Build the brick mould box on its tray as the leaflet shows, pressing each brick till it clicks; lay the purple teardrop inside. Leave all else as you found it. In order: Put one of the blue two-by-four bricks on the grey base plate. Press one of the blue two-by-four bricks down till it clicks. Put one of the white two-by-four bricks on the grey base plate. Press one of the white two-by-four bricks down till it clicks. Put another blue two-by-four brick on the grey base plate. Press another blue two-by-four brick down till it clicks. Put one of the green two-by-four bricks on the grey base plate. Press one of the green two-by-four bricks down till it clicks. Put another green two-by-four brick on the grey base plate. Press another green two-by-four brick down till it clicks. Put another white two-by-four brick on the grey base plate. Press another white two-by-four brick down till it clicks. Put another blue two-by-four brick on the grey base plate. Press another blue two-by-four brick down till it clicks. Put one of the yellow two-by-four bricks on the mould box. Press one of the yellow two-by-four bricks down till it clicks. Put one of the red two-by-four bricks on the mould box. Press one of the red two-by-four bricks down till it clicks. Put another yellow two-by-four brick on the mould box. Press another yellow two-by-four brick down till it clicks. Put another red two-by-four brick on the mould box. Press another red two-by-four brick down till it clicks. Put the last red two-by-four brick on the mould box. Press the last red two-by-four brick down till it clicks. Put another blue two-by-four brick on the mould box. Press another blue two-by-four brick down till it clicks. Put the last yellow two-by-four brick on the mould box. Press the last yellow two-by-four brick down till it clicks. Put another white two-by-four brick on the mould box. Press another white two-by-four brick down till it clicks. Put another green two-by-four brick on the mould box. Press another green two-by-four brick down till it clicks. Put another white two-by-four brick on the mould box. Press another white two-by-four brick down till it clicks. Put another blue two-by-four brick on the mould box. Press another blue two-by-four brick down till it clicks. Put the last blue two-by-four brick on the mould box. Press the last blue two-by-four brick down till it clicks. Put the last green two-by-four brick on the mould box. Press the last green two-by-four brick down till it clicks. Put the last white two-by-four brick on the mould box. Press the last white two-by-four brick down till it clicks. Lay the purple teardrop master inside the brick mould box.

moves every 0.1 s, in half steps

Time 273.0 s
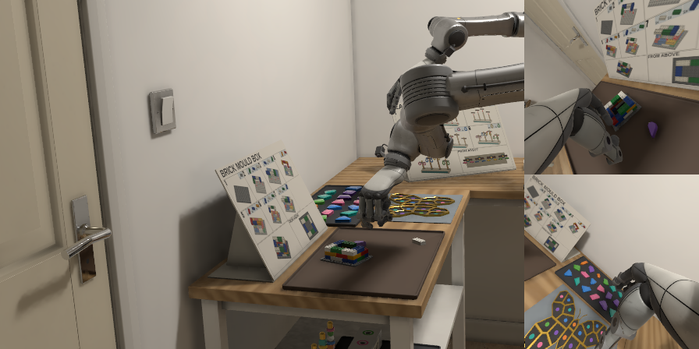C511 R607554755500600500403500522104t509490633i525612635m507613635r489613631e714500778 L564611651499600500577500564010t517468622i518430624m507453580r489457571e581528584

L610504534499526499500e505508531
L605510532499524499500e508514540
L598516531500522497500e510520543
L577522523501518499500e510522537
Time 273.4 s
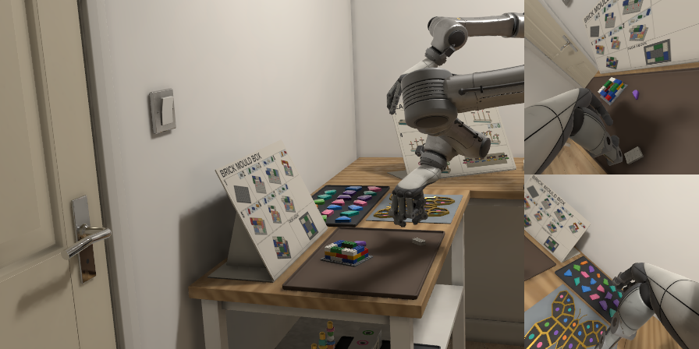C511 R607554755500600500403500522104t509490633i525612635m507613635r489613631e714501778 L585614658500600500587500550011t517468622i518430624m507453580r489457571e583530592

L553524515501514499500
L528516506
hold
hold
hold
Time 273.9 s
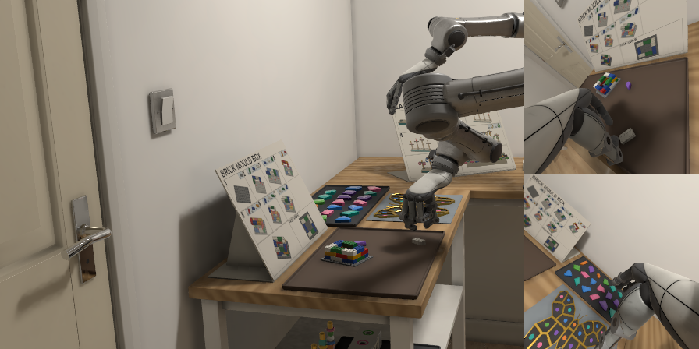C511 R607554755500600500403500522104t509490633i525612635m507613635r489613631e714501778 L590616659500600500589500546011t517469622i518430624m507453580r489457571e584533595

hold
L496510507
L491522517
L491530520
